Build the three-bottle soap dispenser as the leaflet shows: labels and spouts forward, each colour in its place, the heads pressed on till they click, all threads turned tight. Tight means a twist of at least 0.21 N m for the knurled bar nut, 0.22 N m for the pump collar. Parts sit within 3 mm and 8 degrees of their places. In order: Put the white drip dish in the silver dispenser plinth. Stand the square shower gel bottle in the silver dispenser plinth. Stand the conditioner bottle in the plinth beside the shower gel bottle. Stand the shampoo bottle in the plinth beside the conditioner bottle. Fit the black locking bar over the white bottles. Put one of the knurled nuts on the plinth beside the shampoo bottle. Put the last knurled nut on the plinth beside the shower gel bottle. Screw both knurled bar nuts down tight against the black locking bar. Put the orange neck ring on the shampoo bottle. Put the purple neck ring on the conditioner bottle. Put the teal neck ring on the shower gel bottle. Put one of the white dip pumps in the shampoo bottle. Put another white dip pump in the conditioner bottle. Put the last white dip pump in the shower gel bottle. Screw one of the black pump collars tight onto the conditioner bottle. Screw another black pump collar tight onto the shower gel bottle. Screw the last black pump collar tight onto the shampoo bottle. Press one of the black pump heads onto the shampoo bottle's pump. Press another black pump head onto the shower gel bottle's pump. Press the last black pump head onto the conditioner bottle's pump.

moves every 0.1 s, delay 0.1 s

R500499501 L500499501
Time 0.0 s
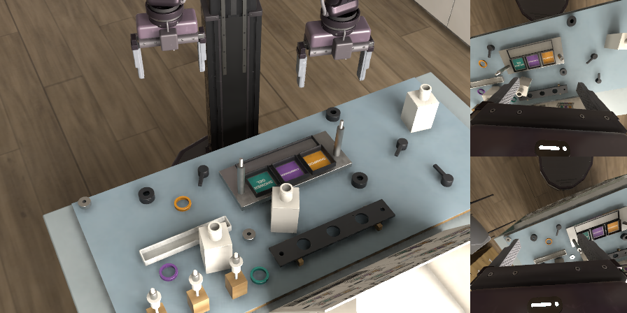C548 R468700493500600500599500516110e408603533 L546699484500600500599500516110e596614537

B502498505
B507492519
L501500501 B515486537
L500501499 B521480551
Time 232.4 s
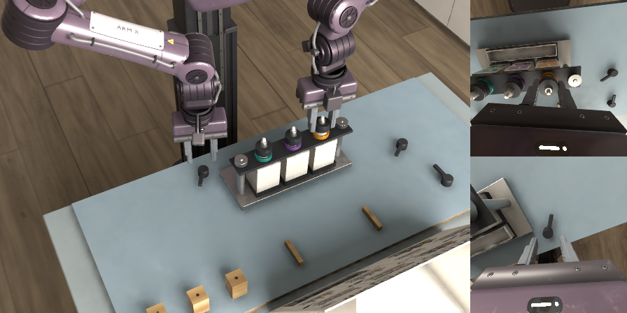C548 R481751480500600500401500487041e417646468 L545732485500600501596500527034e597639531

L500500501500546501500
L500499502499554500500e495488499
L500500502499554500500
L500499501500554501500e494487499
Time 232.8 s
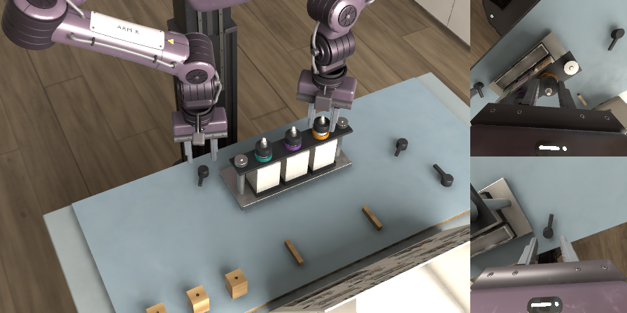C548 R481751480500600500401500487041e417646468 L545732485500600500588500453034e595634531

L500500501501554501500
L500500502500554500500
L500500502500555500500e493487499
L500499502500555501500
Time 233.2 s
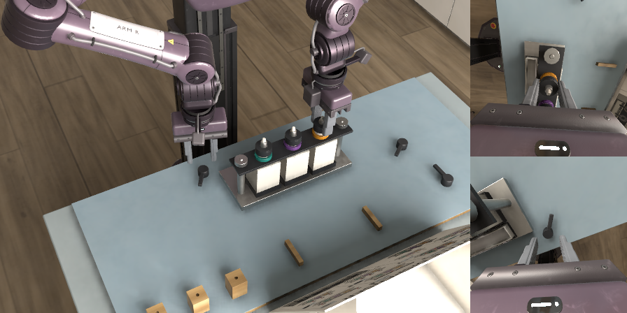C548 R481751480500600500401500487041e417646468 L545732485500600500525500403034e592628531

L500500502500554501500e491485500
L500500502500554500500
L500499502500554500500
R500499501 L500499502500554500500
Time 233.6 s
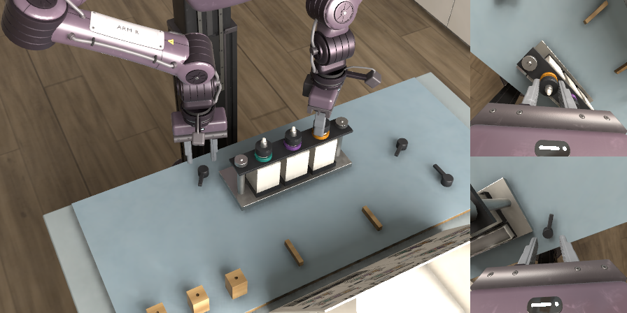C548 R481751480500600500401500487041e417646468 L545732485500600500446500416034e589622531

L500500502500554500500e488487499
L500500502500554500500
L500500502500554500500e494495499
L500500501500555500500e497499498
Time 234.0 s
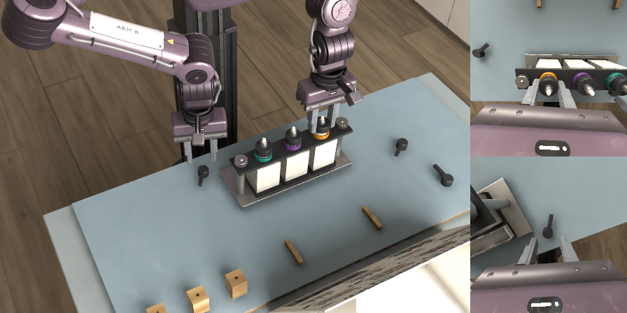C548 R481751480500600500401500487041e417646468 L545732485500600500402500483034e585617531

L501500501501555500500e499501498
L501500501500554501500e501503499
L500500502500554501500e500501500
L500499502500554500500e500502499
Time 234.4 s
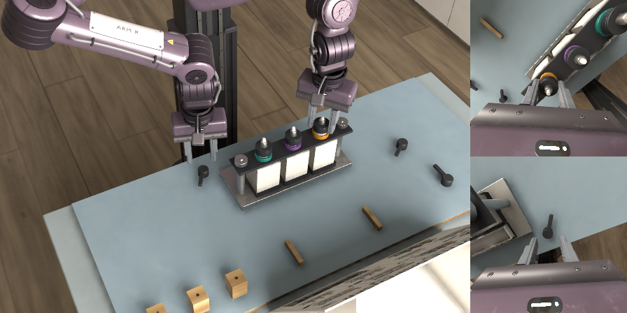C548 R481751480500600500401500487041e417646468 L545733485500600500421500561034e584617531

L500499502500554500500e499501499
L500500502500554500500e500501499
L500500502500555501500e501502499
L500500501500555501500e499501499
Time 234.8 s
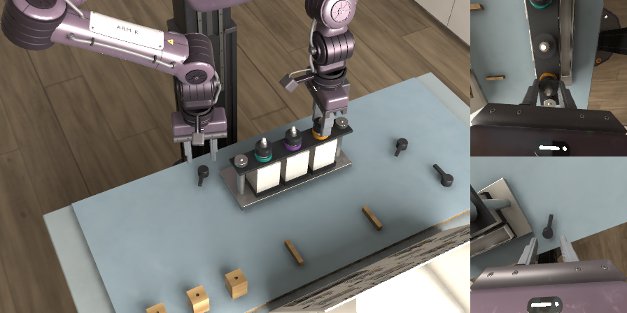C548 R481751480500600500401500487041e417646468 L545733485500600500492500600034e584617531

L500500501500554501500e500502499
L500500502500554500500
L500500502500550500511
L500499502500531500500
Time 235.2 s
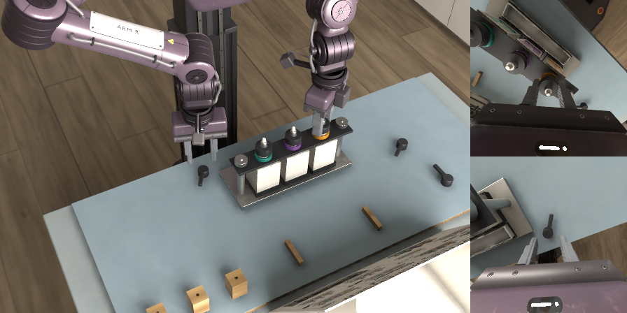C548 R481751480500600500401500487041e417646468 L545733485500600500566500575034e582615531

L500499501500511500500
hold
hold
L501500502
